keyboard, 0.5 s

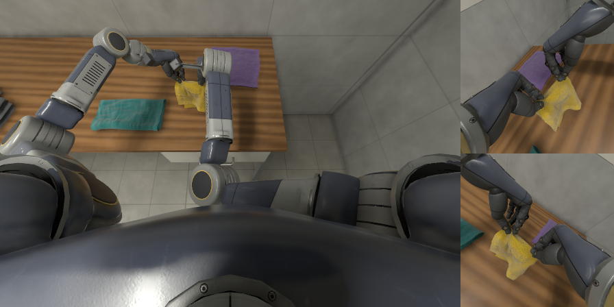R -112 492 486, -23 97 8, -13 -11 98, 0, tips 14 46 124, 21 50 126, 4 59 126, -12 59 120, -28 49 109. L -194 491 508, 24 97 -4, -60 12 -79, 1, tips 15 -36 124, 21 -51 126, 4 -54 125, -12 -48 121, -27 -49 109. Base. Head 0 69. Camera 1445, 0 93 36, 100 0 0

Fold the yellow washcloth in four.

R> a41 f6 w37 i1 q11 L> a46 f5 w20 i1 q12 x1
